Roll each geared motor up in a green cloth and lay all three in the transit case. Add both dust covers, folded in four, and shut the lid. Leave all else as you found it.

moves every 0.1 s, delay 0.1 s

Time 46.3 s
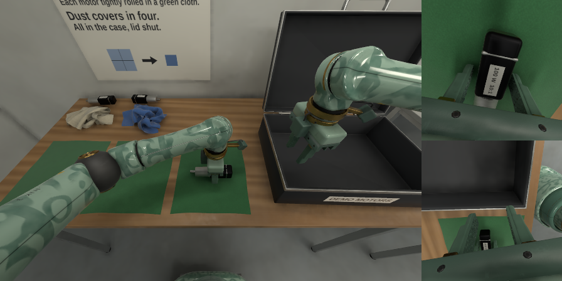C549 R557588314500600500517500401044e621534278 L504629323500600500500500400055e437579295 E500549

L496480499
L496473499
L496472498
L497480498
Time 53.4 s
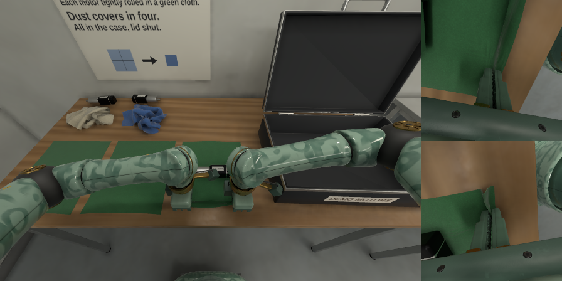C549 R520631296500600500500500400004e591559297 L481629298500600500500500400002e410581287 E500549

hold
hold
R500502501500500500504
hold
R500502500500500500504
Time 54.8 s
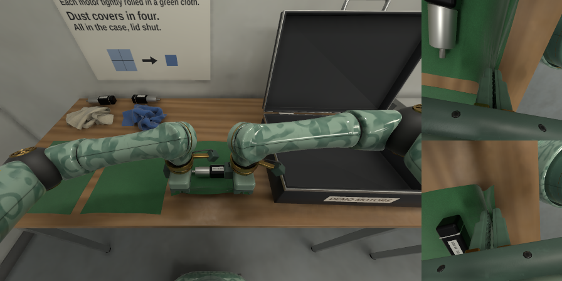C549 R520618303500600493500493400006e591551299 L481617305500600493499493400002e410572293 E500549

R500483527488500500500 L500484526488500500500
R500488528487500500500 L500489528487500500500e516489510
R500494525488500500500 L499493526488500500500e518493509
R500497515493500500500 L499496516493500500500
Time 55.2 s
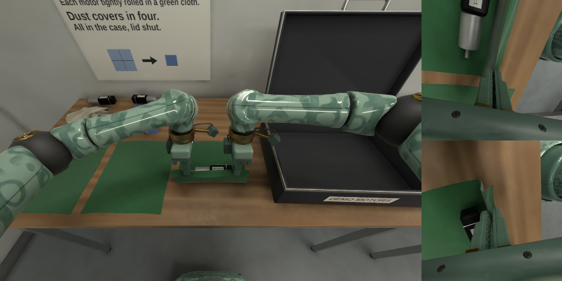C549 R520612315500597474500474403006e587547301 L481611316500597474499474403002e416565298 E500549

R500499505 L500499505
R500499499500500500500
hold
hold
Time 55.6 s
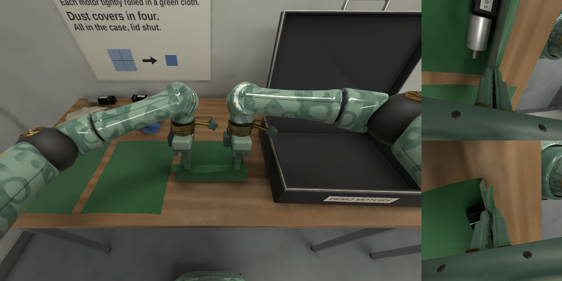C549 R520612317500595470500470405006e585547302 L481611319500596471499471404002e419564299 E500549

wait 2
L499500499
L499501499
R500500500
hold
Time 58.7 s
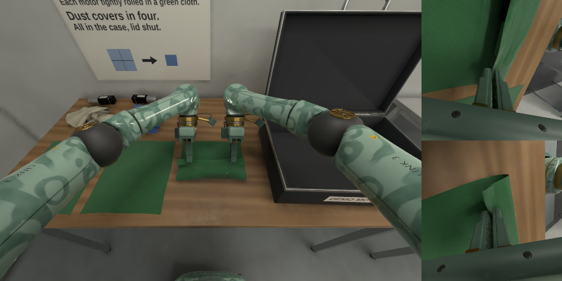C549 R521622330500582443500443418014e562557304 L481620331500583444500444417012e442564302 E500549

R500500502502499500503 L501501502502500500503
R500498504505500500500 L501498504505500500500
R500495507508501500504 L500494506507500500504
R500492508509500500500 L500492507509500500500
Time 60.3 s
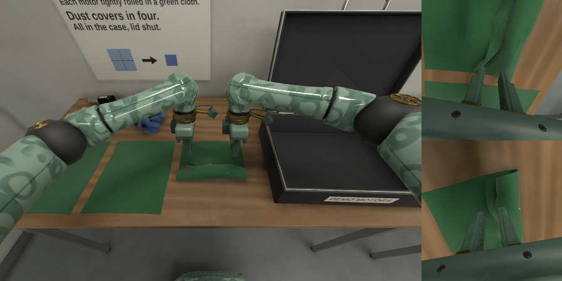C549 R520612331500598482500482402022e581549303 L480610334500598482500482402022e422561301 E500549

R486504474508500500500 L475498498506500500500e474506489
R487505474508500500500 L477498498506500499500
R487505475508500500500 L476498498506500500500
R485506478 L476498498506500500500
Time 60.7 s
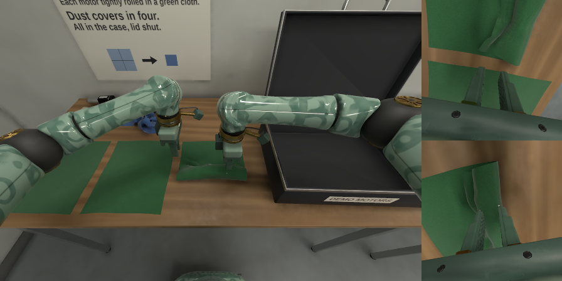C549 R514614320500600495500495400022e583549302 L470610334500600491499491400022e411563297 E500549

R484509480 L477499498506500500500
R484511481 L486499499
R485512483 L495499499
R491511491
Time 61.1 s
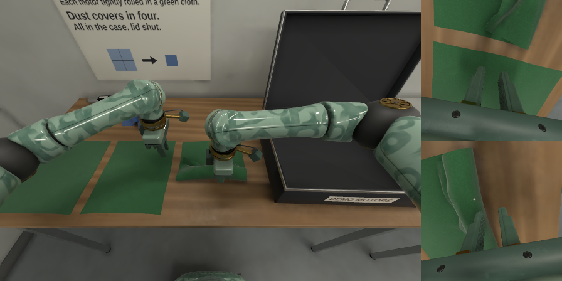C549 R507618311500600499500499400022e579551303 L461609333500600499500499400022e402564292 E500549

R497511498
R500511501
R500510502
R500506501
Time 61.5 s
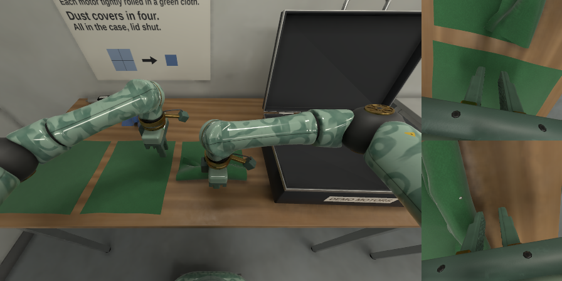C549 R505623309500600499500499400022e576554303 L461609333500600499500499400022e402563292 E500549

hold
hold
hold
R501498504501500500500
R501497507
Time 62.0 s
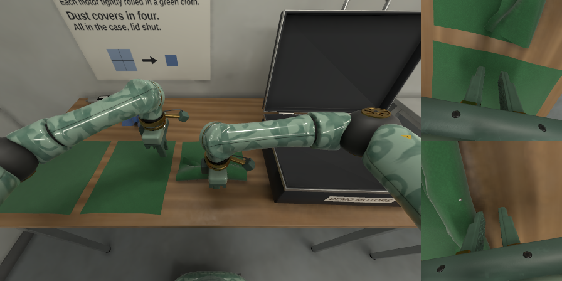C549 R505625310500600499500499400022e576556303 L461609333500600499500499400022e402563292 E500549

R501495508501500500500
R500493507
R500492508
R500493507
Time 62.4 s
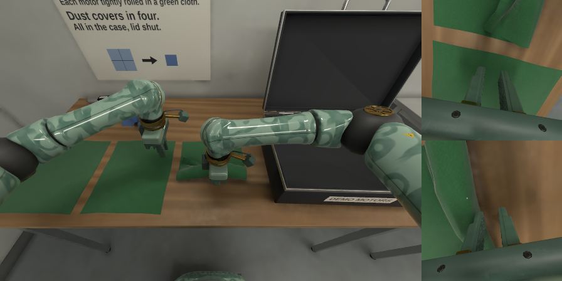C549 R505623313500600500500500400022e576554303 L461609333500600499500499400022e402563292 E500549

R500494508
R500495508
R500497505
R500498501
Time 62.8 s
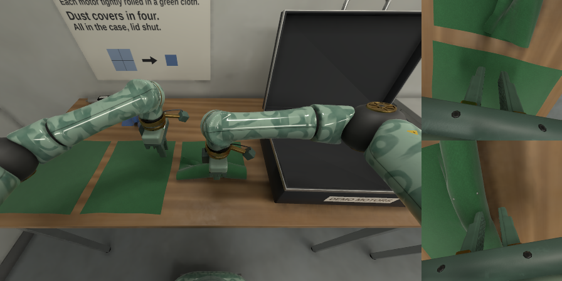C549 R505620317500600500500500400022e576553303 L461609333500600499500499400022e402563292 E500549

hold
hold
R506486497500500500506 L500500493503499500507
R513472494500500500511 L500500487505498500513
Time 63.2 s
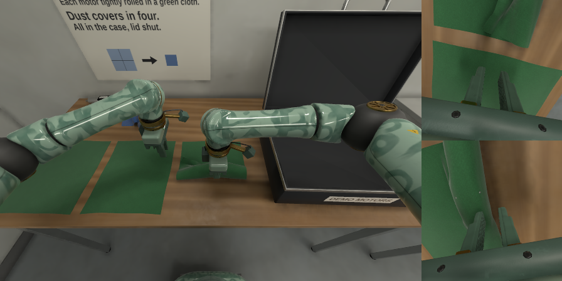C549 R505620317500600500500500400022e575552303 L461609333500600499500499400022e402563292 E500549

R516466492 L499499483506497500500
R518467492500500500509 L499499483506497500507
R528472493 L499500484506496499500
R538477493500500500508 L500500484505496499507
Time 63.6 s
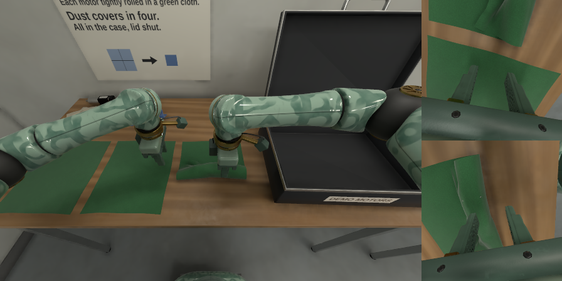C549 R511607314500600501500501400042e583543303 L460609327500600508503508400042e397564289 E500549

R544479492 L500499483505497500500
R545479492499500500508 L500499484506497500506
R545479492 L499499484506497500500
R544479492499500499508 L499499484505497500507
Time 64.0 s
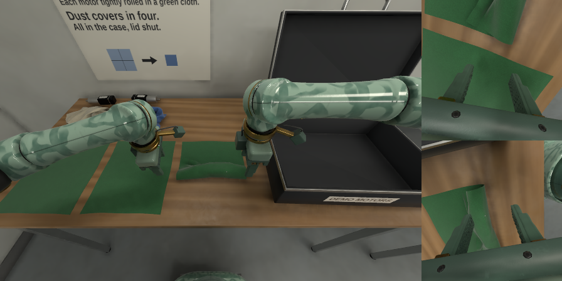C549 R529598311499600501500501400058e600537296 L460609320500599516509516402055e393565285 E500549

R544479492 L499500483505496500500
R541481492 L499500484505497500500e495505493
R526488494 L499499490503498500500
R510495498
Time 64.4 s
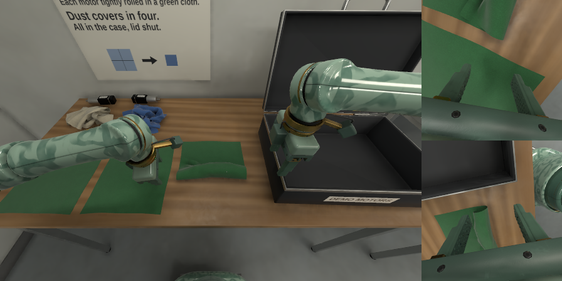C549 R547589308499600501500501400066e615532283 L460609313500597524514524404062e390566282 E500549

hold
hold
hold
B502497498
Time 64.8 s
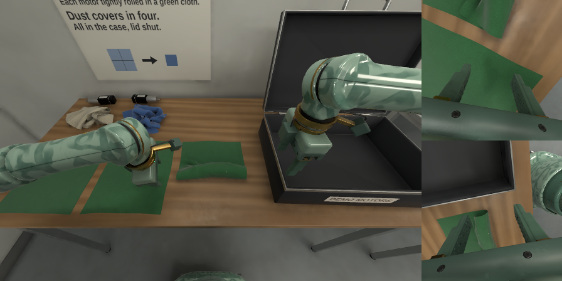C549 R549588308500600500500500400066e617532281 L459609313500597525514525404062e390566282 E500549

L500500500 B507493494
B512489490
R502501501 B516484487
B519480484
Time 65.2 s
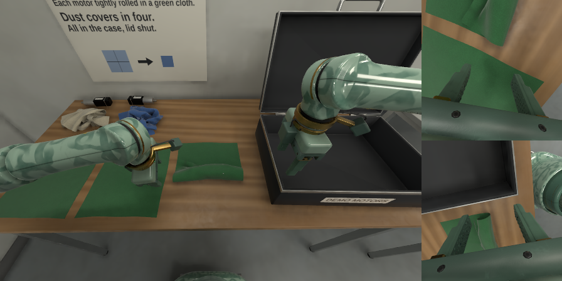C549 R549588308500600500500500400066e617532282 L460609313500597525514525404062e390566282 E500549

B521477482
B523475480
B524475479
B524475479
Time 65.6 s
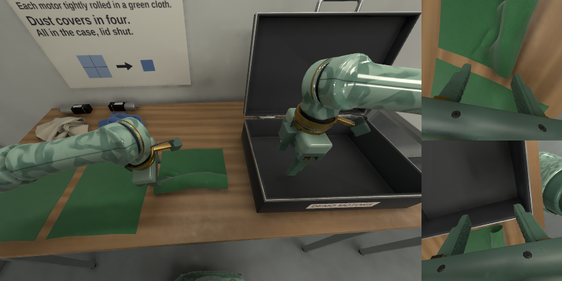C549 R549588308500600500500500400066e617532282 L460609313500597525514525404062e390566282 E500549

B523476480
B521478482
B518481485
B514485489
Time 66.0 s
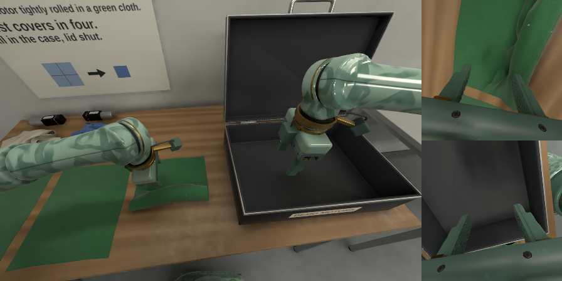C549 R549588308500600500500500400066e617532281 L459609313500597525514525404062e390566282 E500549

B509491492
B504496496
hold
hold
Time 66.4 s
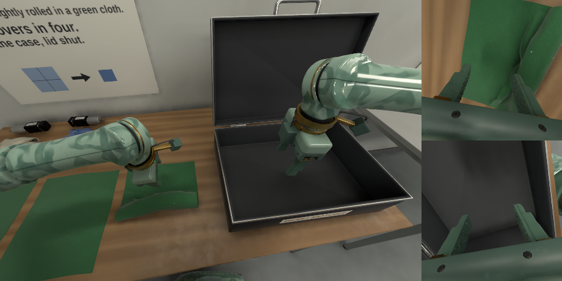C549 R549588308500600500500500400066e617532281 L459609313499597525514525404062e390566282 E500549

hold
hold
E504502
E519506
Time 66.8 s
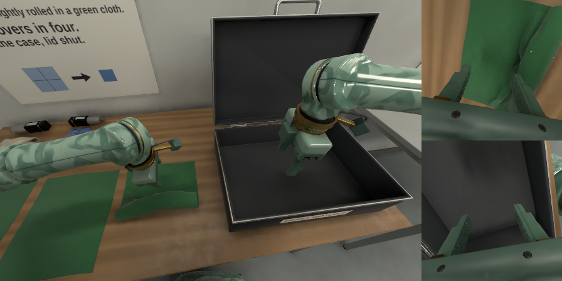C549 R549588308500600500500500400066e617532281 L459609313500597525514525404062e390566282 E500549

E534511
E537512
hold
hold
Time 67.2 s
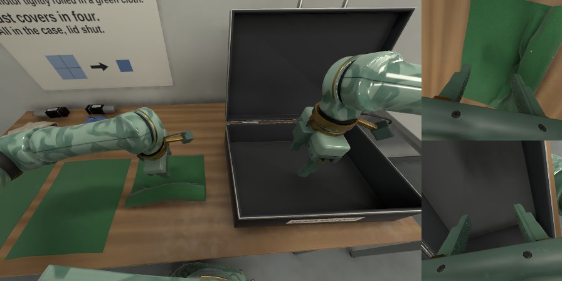C551 R557588303500600500489500401066e622531269 L468609317502597525504525403062e396565294 E506551

hold
hold
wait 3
R500499499
R500495499e500495499 L500501500e500499497
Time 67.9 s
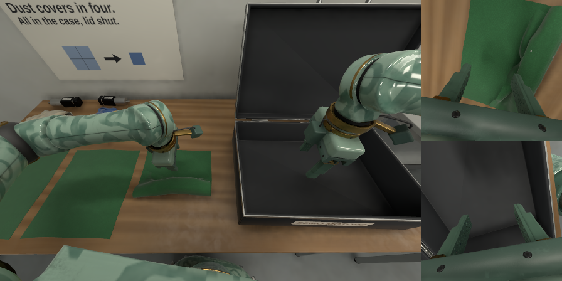C552 R560587300500600500485500401066e623531264 L472608318503597525500525403062e399565299 E508552

R500490499e499489498 Le500497494
R500486499e498484497 L500500499e500495492
R500484499e498482496 Le500494491
R500482500e498481496 Le500493490
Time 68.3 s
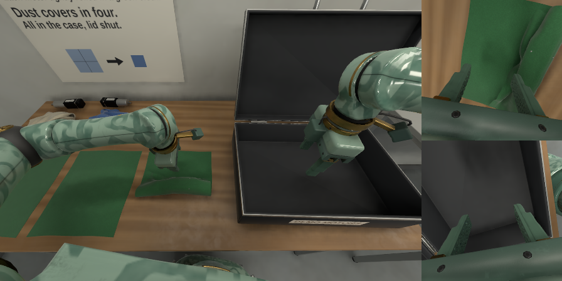C551 R561587302500600500485500401066e623531265 L473613320503597525500525403062e399568298 E508552

R499483500e498482497 L500500499e500493490
R499485500e498484497 L500499499e500493491
R500489500e499487498 L500499499e500494493
R500493500 Le500496496
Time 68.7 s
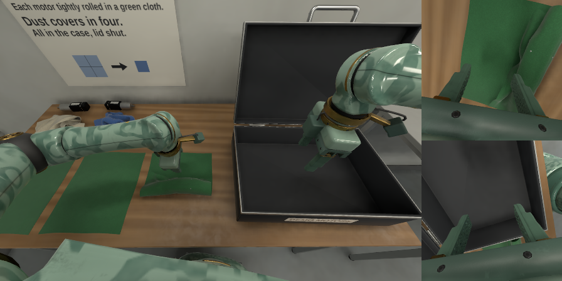C551 R561587305500600500485500401066e623530267 L473620323503597525500525403062e400572297 E508552

hold
hold
L494501487501500501500
L488503474502500501500
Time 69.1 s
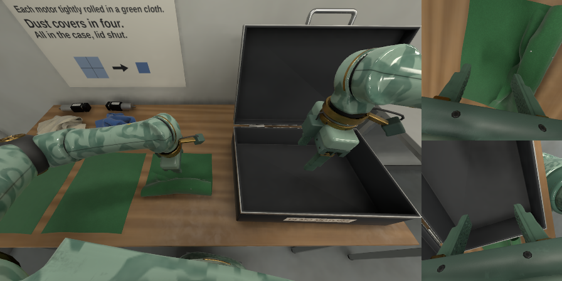C552 R561588305500600500485500401066e622529267 L473621323503597525500525403062e400572296 E508552

L485504468503499501500
R500499499 L484505467502499501500
L485506469502499502500
L486507471502500502500
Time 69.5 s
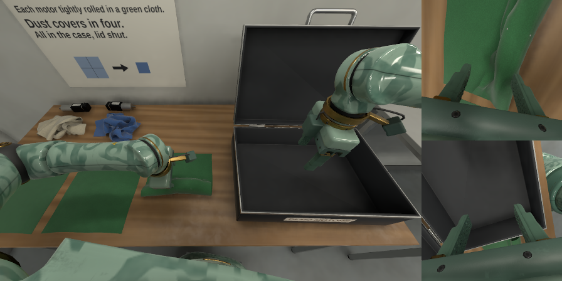C551 R561587305500600500485500401066e623529267 L466623310501596528501528404062e394573292 E508552

L491510482505500501500
L497513495508500501500
L500515502510500501500
L501515503510500500497
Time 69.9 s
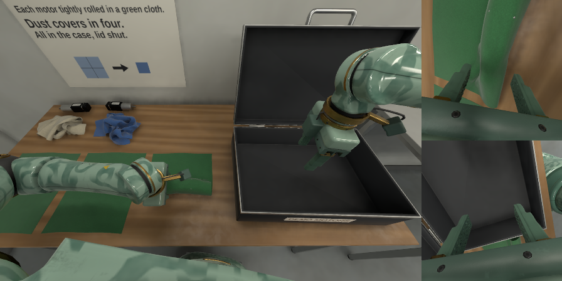C551 R561587305500600500485500401066e623529267 L464628304500593537500537407062e391576286 E508552

L500513503507500500500
L499511503504500500500
L500509504
L500508504502501500500
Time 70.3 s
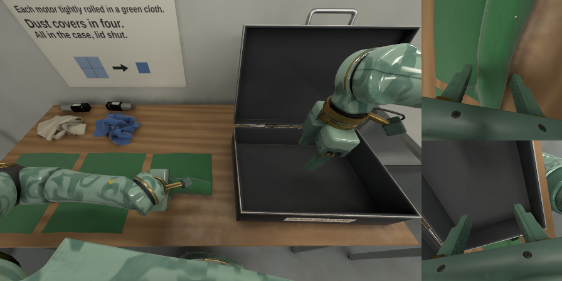C551 R561587305500600500485500401066e623529267 L464634306500589545501545411059e392580283 E508552

L500505502
hold
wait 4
L500499501
hold
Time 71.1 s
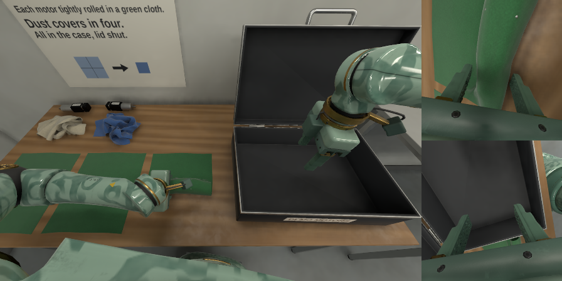C551 R561587305500600500485500401066e623529267 L464636307500589546500546411059e392581283 E508552

hold
hold
L500501500500499500493
L500502500
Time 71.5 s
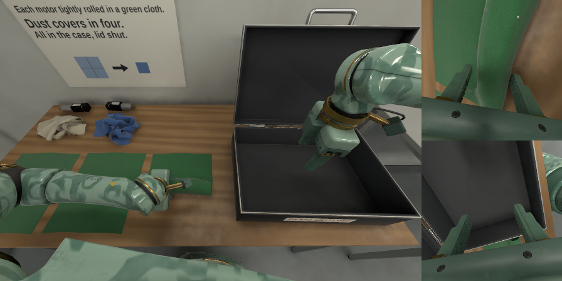C551 R561587305500600500485500401066e623529267 L464636307500589546500546411059e392581283 E508552

L500503500500500500493
L500503500
L500502500500500500497
hold
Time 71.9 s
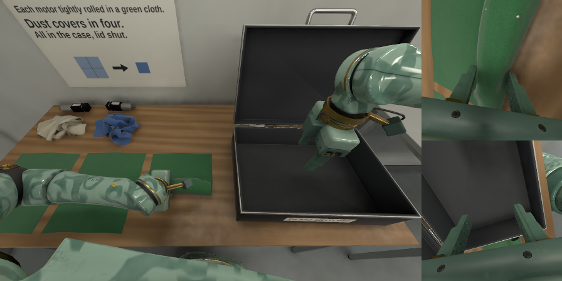C551 R561587305500600500485500401066e623529267 L464637307500589546500546411045e392581283 E508552

hold
L500499500500500500497
L500500500
hold
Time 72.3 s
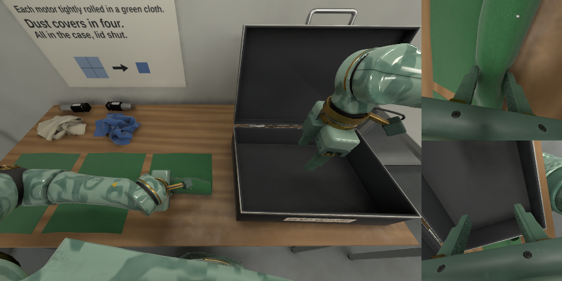C551 R561587305500600500485500401066e623529267 L464637307499589546500546411039e392581283 E508552

hold
L500500500500500500497
hold
L500500500500500500495
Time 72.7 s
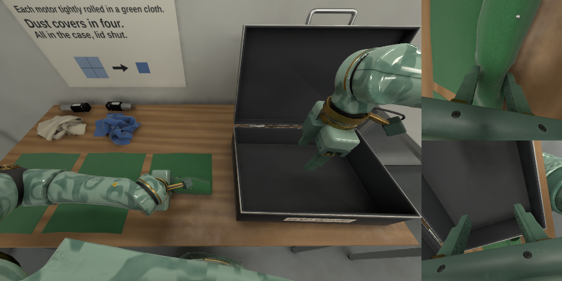C551 R561587305500600500485500401066e623529267 L464637308499589546500546411037e392581283 E508552

L500501500
hold
hold
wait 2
L499501500492500500504
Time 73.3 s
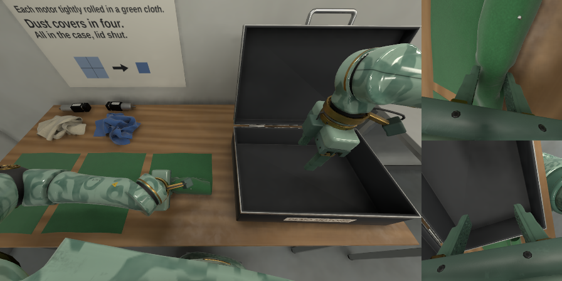C551 R561587305500600500485500401066e623529267 L464637308499588547501547412037e392581283 E508552

L499500501485500499500
L499500502482500499500
L500498503482500500500
L500498503483500500500
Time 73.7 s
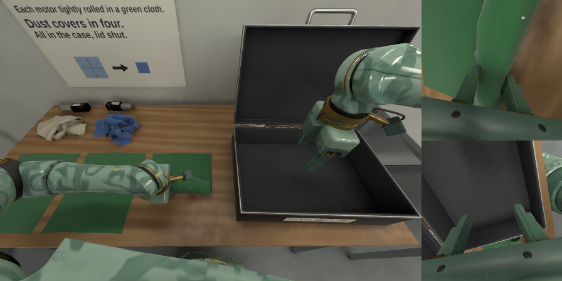C552 R561587305500600500485500401066e623529267 L463637308500595530501530405036e391578285 E508552

L500498503484500500500
L500498503483500500500
L500498503483499500500
L500498504483499500500
